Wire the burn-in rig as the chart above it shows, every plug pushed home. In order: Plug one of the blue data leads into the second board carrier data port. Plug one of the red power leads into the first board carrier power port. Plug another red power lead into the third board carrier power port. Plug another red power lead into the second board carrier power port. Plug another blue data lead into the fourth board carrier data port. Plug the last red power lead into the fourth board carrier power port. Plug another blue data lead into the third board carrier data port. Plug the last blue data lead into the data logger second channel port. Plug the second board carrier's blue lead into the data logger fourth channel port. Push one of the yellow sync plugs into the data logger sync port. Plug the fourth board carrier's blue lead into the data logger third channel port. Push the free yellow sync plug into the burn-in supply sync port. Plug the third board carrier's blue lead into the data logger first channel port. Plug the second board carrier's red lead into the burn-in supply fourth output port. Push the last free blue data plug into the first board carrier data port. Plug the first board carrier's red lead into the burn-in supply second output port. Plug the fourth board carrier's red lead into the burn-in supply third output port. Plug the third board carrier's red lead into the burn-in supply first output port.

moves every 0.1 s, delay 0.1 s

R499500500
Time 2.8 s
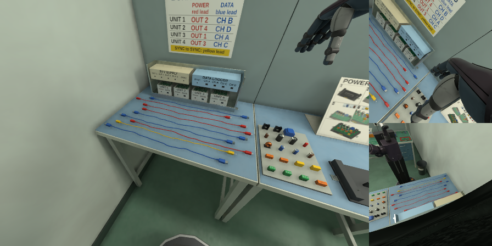C542 R575521331500600500509500600081t513490603i518589604m503590605r489590602l476588586e592499248 E505543

R499498500
R499493500e501494500
R498487499e501487499
R498481499e501481499
R498476499e500479500
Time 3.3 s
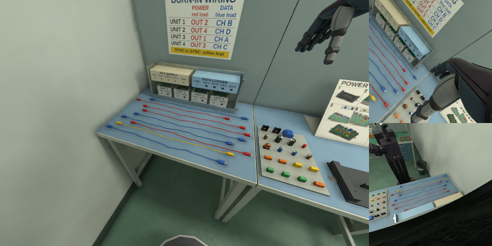C542 R575520331500600500509500600081t513490603i518589604m503590605r489590602l476588586e592499248 E505543

R499473500e498477501
R499476500e499479501
R499478500e500480500
R499479500e501480500
R499478500e501479500
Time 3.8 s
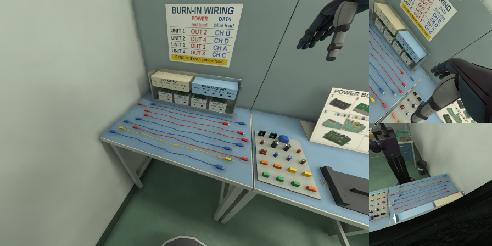C542 R575519331500600500509500600081t513490603i518589604m503590605r489590602l476588586e592498248 E505543

R498479499e501479499
R498479499e501479499
R498478500e501479500
R499478500e501479500
R499479500e501479499
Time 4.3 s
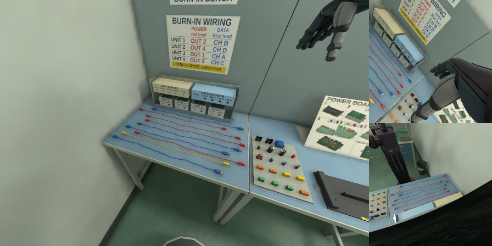C542 R575519331500600500509500600081t513490603i518589604m503590605r489590602l476588586e592499248 E505543

R499478499e501479499
R498479499e501479500
R498482500e502480499
R498488500e503484499
R499494500
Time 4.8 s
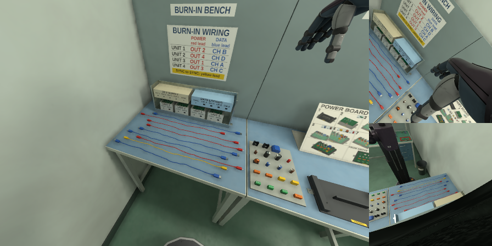C542 R575521331500600500509500600081t513490603i518589604m503590605r489590602l476588586e592499248 E505543

hold
hold
hold
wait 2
Ri499500500m500490501r500495501l500499500
Ri497500500m500463490r500472498l501485506
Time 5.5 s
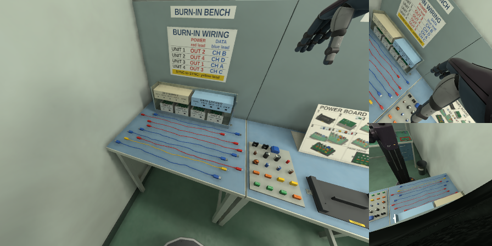C542 R575520332500600500509500600081t513490603i518589604m503588605r489589602l476588586e592499248 E505543

Ri496500500m501450470r501448478l504459500
Ri496500500m502461461r502452460l506447479
Rm502481469r501472457l504461462
Rl502484466
Rm500498494r501499492
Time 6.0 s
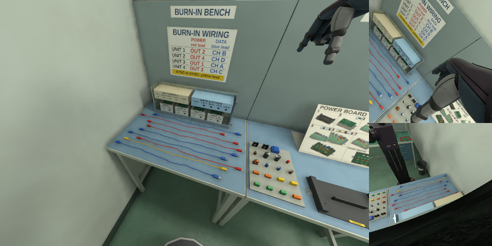C542 R575520332500600500509500600060t513489603i513588604m505537567r491534559l482532557e592499248 E505543

Rm500500496r500500498
R499500499m500500497r500500498l501500498
R501502499500501501500r500500498
R505505499500502502500r500500498l500500498
R510509499500504504500
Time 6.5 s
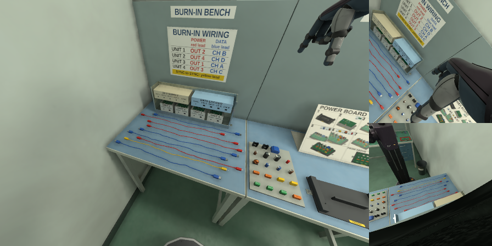C542 R576522331498600500511500599060t513489603i513588604m505537563r492534556l482533552e594500247 E505543

R515513498500505506500l500500498e516515497
R519518497500507508500e521521496
R522523496500509509500e523525494
R525528495500510511500e524529492
R527533494500511513500e525534490
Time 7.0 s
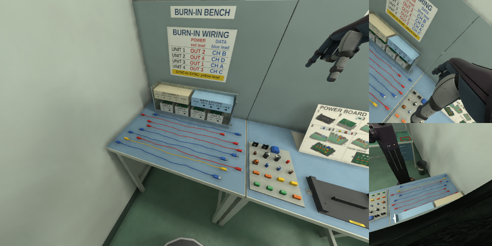C542 R587532330483598502524503597060t513489603i513588604m505537563r492534556l482533550e604511244 E505543

R527538493500513514500e526540488
R527543491499515515500e525546486
R526548489499516516500e523551483
R524551487500516517500e520556481
R521554485500517518500e515558478
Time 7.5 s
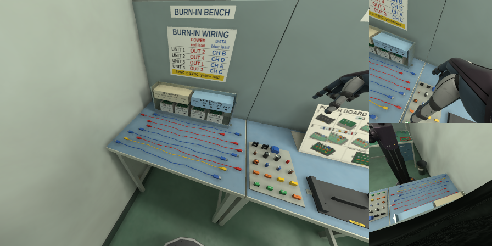C542 R601557325456589510547514587060t513489603i513588604m505537563r492534556l482533550e616537236 E505543

R517556483500518518500
R514557482500518517500
R513559481501518515500e497565473
R512558481503517511500e490562471
R512558480504516506500e482564470
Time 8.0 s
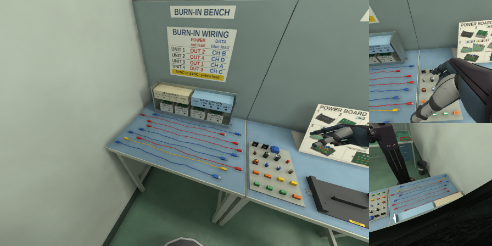C542 R608584317439574527565528570060t513489603i513588604m505537563r492534556l482533550e618563226 E505543

R510555480505514501500e476561472
R509552479505513497500e470557472
R508550477505513495500e465552473
R505546477504513493500e460548475
R502542476503513492500e457542478
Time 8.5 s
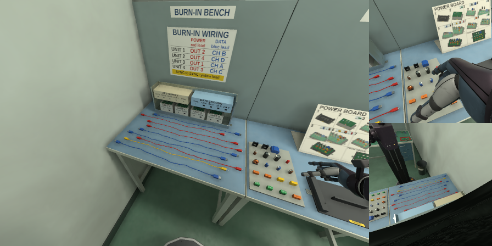C542 R615612306449571549582521554060t513489603i513588604m505537563r492534556l482533550e604595211 E505543

R500538476502512492500e455537480
R498534476501512493500e455532483
R496529477500511494500e457526486
R494525478499511494500e459521488
R494521479499510494500e462517490
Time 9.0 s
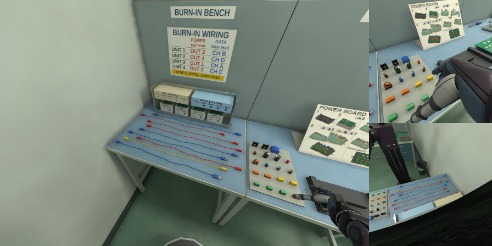C542 R615631294471575560593509535060t513489603i513588604m505537563r492534556l482533550e581614200 E505543

R493517481498508495500e465513492
R494513484498507496500e470509495
R495511487498506497500e475507496
R495508490499505497500
R496505493499503498500
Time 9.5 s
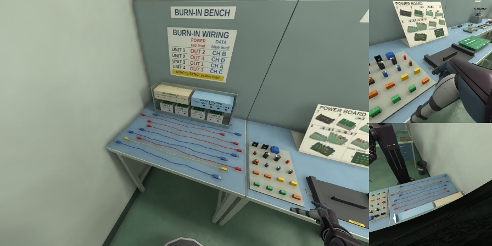C542 R613639284486578561598501521060t513489603i513588604m505537563r492534556l482533550e563621197 E505543

R497503496499502499500
hold
hold
hold
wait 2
R498499502
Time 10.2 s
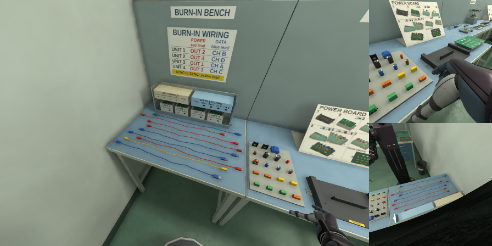C542 R612640283488579561598500519060t513489603i513588604m505537563r492534556l482533550e559622196 E505543

hold
hold
hold
E492502
E470507
E437515
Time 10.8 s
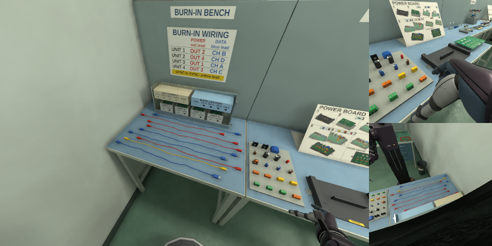C543 R611640285487579560598500520060t513489603i513588604m505537563r492534556l482533550e559622197 E504543

E404523
E380530
E369532
E375531
E395526
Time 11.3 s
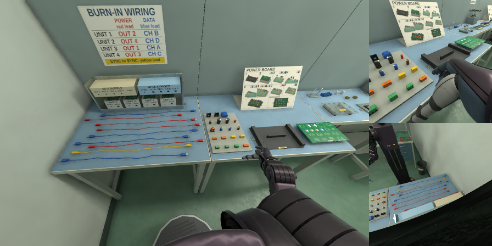C549 R574637330461579548578500563060t513489603i513588604m505537563r492534556l482533550e568620228 E477550

E429518
hold
hold
hold
R499500500
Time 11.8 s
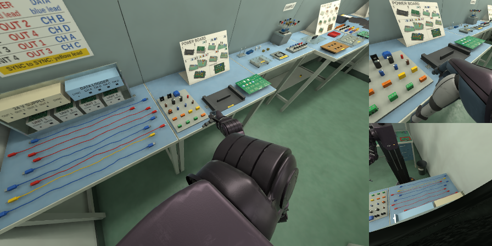C555 R531635351446579530549500587060t513489603i513588604m505537563r492534556l482533550e564618255 E455555

hold
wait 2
B502501503
B506503510
B512506519
B518509529
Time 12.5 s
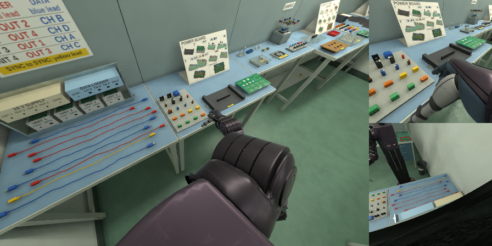C555 R531635352446579530548500587060t513489603i513588604m505537563r492534556l482533550e562618256 E455555

B525512539
B530515548
B534518555
B538521563
B542523569
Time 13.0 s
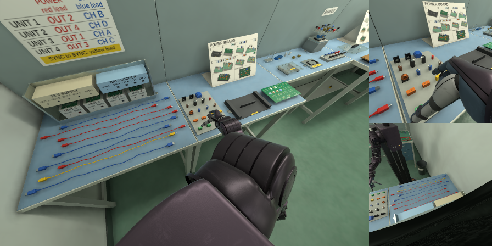C555 R530636352446579530548500587060t513489603i513588604m505537563r492534556l482533550e563618255 E455555

B544524573
B547526577
B548527579
B549527580
B550527582
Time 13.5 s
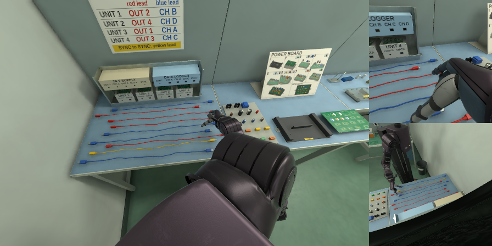C555 R531636351446579530548500587060t513489603i513588604m505537563r492534556l482533550e564618254 E455555

B549527581
B546526577
B545525574
B542523570
B538521563
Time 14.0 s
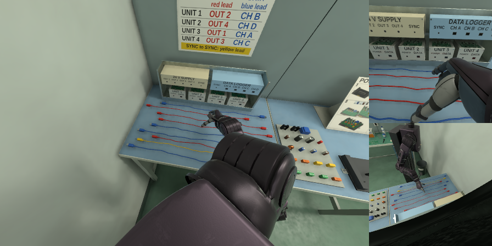C555 R531636351446579530549500587060t513489603i513588604m505537563r492534556l482533550e561618257 E455555

B535518557
B531516550
B525512540
B520510532
B514507522
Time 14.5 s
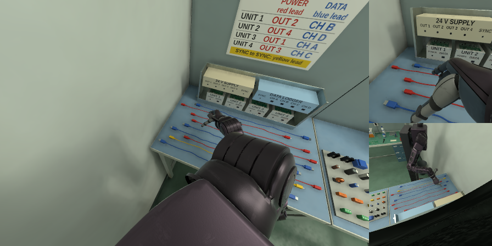C555 R531636351446579530549500587060t513489603i513588604m505537563r492534556l482533550e563618256 E455555

B507504512
hold
hold
hold
hold
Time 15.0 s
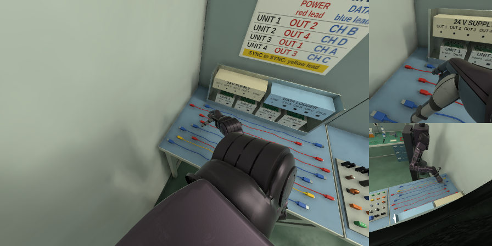C555 R531636352446579530549500587060t513489603i513588604m505537563r492534556l482533550e564618255 E455555

hold
R501502506t500504501i500496501
R506505514500499500500t500512501i500488501
R512509525500498500500t500511501i500488501
R517512534500497500500t500513500i500491499
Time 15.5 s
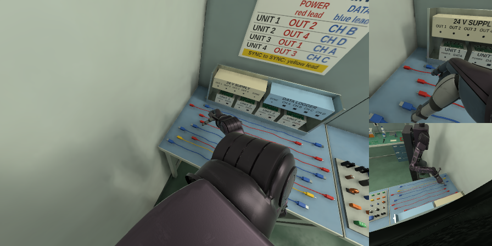C555 R533637356446579529548500588049t513496605i513579606m505537563r492534556l482533550e566617260 E455555

R520515540500497500500t500511500i500492499
R521517542500498499500t500512500i500490500
R521516543501499499500t500513500i500488500
R521516544501499500500t500511500i500489500
R520516544500499500500t500508500i500495500
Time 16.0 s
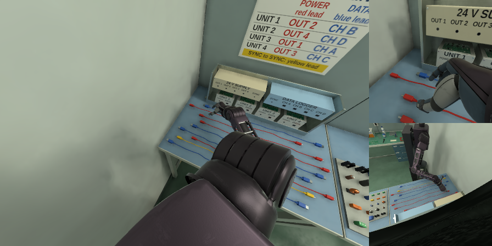C555 R543645375444579527544500590026t513512605i513566606m505537563r492534556l482533550e571613276 E455555

R517517541t500502500i500496500
R507517529500500499500i500499500
R497517516t500509498i501488498m500500499r500500499l500500499
R494511506t500501500i500499500m499500500r500500499l501500500
Rt501511497i501489497m500500499r500500499l500500499
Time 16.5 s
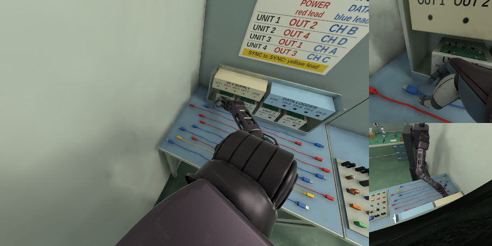C555 R549655393444579526543501590011t513522604i513555605m505536562r492534555l482533550e568608294 E455555

Rt500497501i499505501m500500501r500500501l500500501
R499500499
R498500500
R494503503
R490505505500501500500
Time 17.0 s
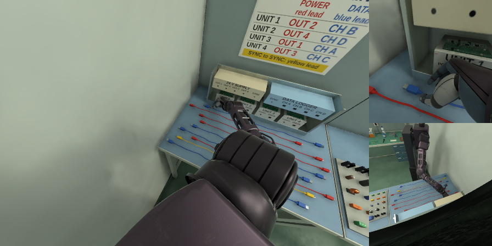C555 R549655394444579526543500590014t513521605i513558606m505536563r492534556l482533550e567608295 E455555

R488506506
R488506506
R489508506501501500500
R490509505
R492510504
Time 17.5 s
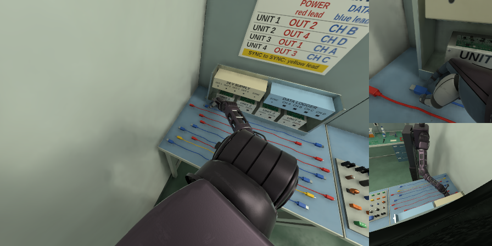C555 R543660397445579528544500590014t513520605i513558606m505536563r492534556l482533550e561610299 E455555

R494510502
R496509501
R497507500
hold
R498503499
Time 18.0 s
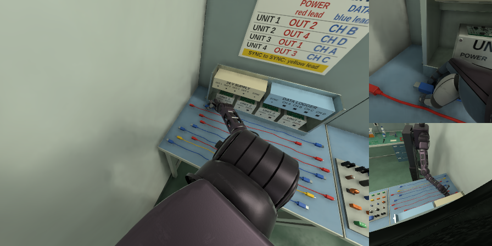C555 R541664399444578528544499590014t514520605i513558606m505536563r492534556l482533550e558610301 E455555

Rt498499500
hold
Rt498506500i500494500
Rt499506500
Ri500494500
Rt498506499i500493499
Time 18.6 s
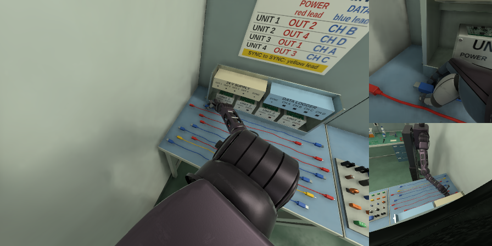C555 R541664399445578528544499590009t514524605i513555606m505536563r492534556l482533550e558610302 E455555

Rt498505500i500493500
Rt499505500i501493500
Rt499504499i500495498m500500499r500500499l500500499
Rt500509496i502489495m500500498r500500498l500500498
Rt500515494i502484493m500500497r500500497l501500498
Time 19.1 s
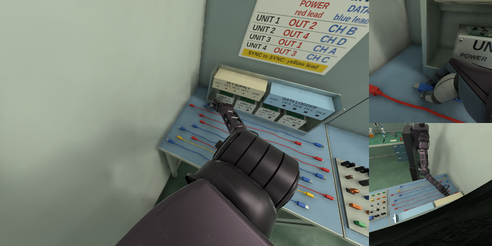C555 R541664399445578528544499590005t514527605i513552607m505536563r492534556l482533550e558610302 E455555

Rl501500498
R499502498m500500497r500500498l501501498
R499498498r500500498
R499492498
R499481499t500513496i502488496m500500497r500500498l500500498
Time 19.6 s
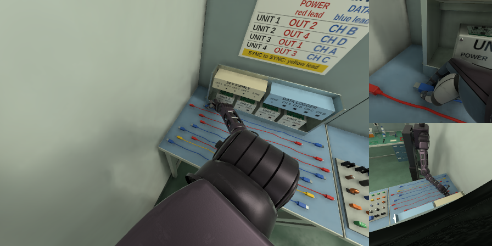C555 R541664399445579528544500590004t514527604i513550605m505537559r492534552l482534547e558610301 E455555

R499471498t500508498i501492498r500500498
R500459496500502500500t500507498i501494498r500500498l500500498
R501453492499504500500t501507498i501493498m500500498r500501498
R503463483499510500500t501508498i501492498l500501499
R505479475500516499500t501509497i501491497m500501498l500501499
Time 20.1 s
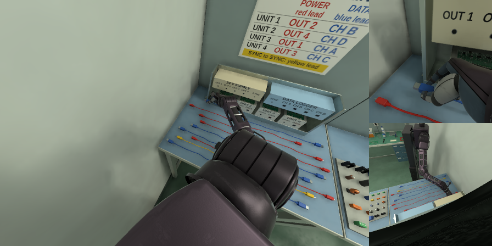C555 R542645396446579530549500587005t513527604i513551606m505537556r492534549l482534545e563612294 E455555

R506493471500519499500t501511497i502489496r500501499l500501499
R507500470500519500500t501512496i502488495m500501498r500501499l500501499
R508503471500519500500t501514495i502487495
R510503472500519500500t502515495i503485495r500501499l500500499
R511504474500519500500e479512478
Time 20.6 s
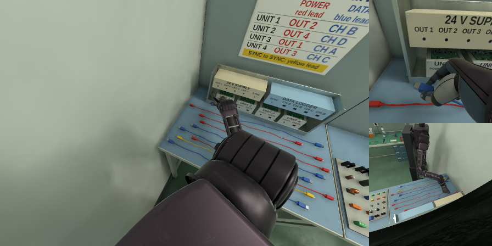C555 R546642383458579545573500568005t513527604i513551605m505538553r492535548l482535544e555620281 E455555

R512504476499519500500e480510482
R514504478499519500500e479509486
R516504480499519499500e479507489
R519504482499519499500e481505492
R521504485500519500500e484504496
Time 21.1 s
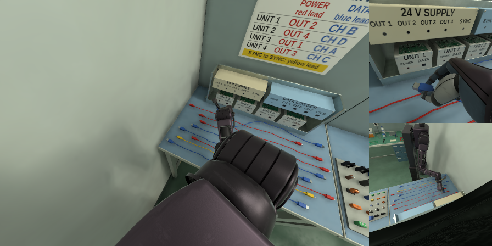C555 R556644370478580556593500536004t514527604i515551606m505538553r492536547l482535543e543626270 E455555

R523504486500519500500e486503500
R524503487499520500500t502513496i501487495r499500499e488502503
R524503489499519499500t502514496i501486495
R525503490499519499500t502515495i501485494
R525503492499519500500t501511497i500490496
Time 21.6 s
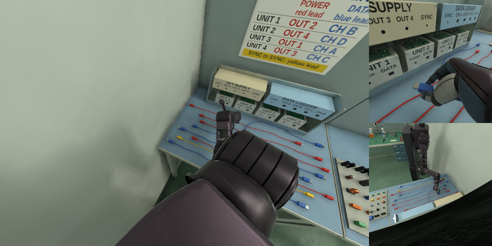C555 R568645364497580560600500504005t514527604i515551606m505538553r491536547l482535543e537627271 E455555

R526503494500519500500t501509497i500491497
R527503496500520499500t501507498i500494498e487498521
R527503497499519499500i501493498m500499501r500500501l501500501e480496527
R526504500499518500500e482494531
R523505504500515500500t501509497i502491497e489492531
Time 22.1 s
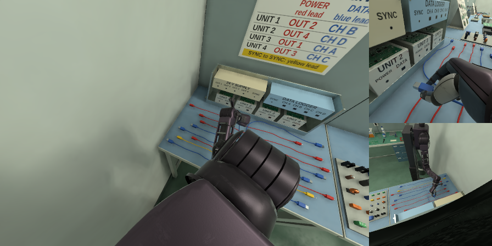C555 R585648361520581556594500466005t514527604i513551606m506538553r491536547l482535543e529626284 E455555

R517505509500509500500t501511497i502489497e493492527
R510505512t501512496i502488496m500501499r500500499l500500499e499493521
R504503508t500510497i501489496
Rt500506499i501493498
Ri501493498m500500501r500500501l500500501
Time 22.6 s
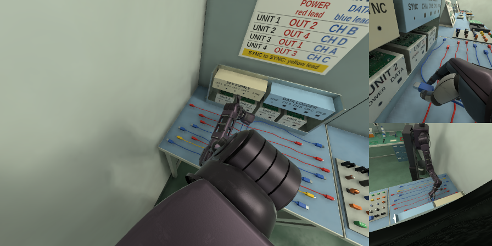C555 R592650365526581553590500456004t515527604i513551606m506538553r491536547l482535543e528623292 E455555

R499499499t500507498
hold
hold
R500499499
hold
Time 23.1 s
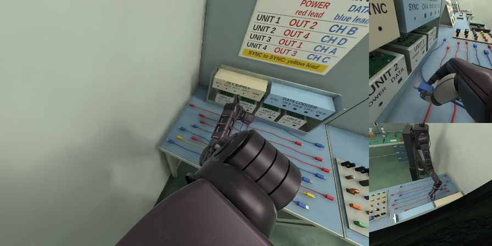C555 R592650365526581553590500456005t515527604i513551606m506538554r491536548l481535544e528623292 E455555

R500500499
hold
hold
hold
R501500505500499497500
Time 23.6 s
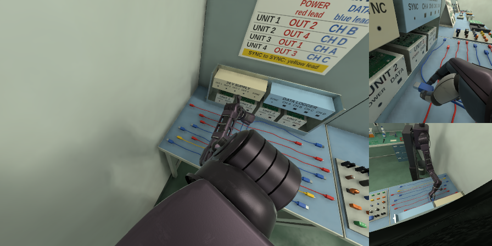C555 R593650365526581553590500456005t515527604i513551606m506538554r491536548l481535544e528623292 E455555

R503501510500497494500
R505501512499497494500
R505500512499498495500
R504499510500498497500
R503499506
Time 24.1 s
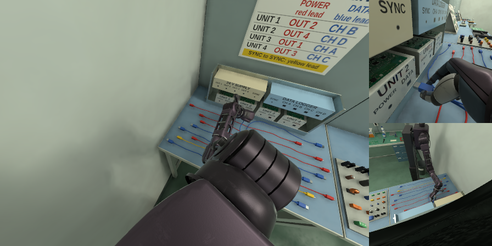C555 R595651371531579553591492459005t515527604i513551606m506538554r491536548l481535544e531622294 E455555

R501499503
Rt499507498m500499501
hold
hold
R500500500
